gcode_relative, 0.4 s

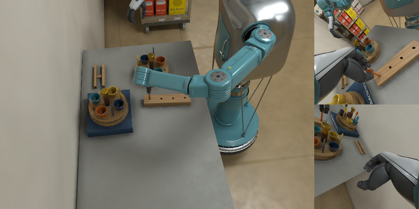R 541 -177 169, 0 0 -100, 87 49 0, 44, tips 15 17 125, 21 76 126, 5 76 125. L 529 237 111, 0 1 -100, 12 99 1, 20, tips 14 -30 124, 21 -64 126, 4 -65 125. Base. Camera 576 1094 1170, -5 -58 -81, -99 12 -2

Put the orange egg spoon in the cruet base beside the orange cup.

T1 G91 G1 X0.0 Y0.0 Z0.0 A0.0 B0.0 C0.0 S44.6
T2 G91 G1 X0.4 Y0.0 Z-5.3 A0.0 B0.0 C0.0 S17.5
T2 M100 (thumb) 0.7 -2.7 0.0
T2 M100 (index) 0.0 3.4 0.0
T2 M100 (middle) 0.0 2.5 0.0
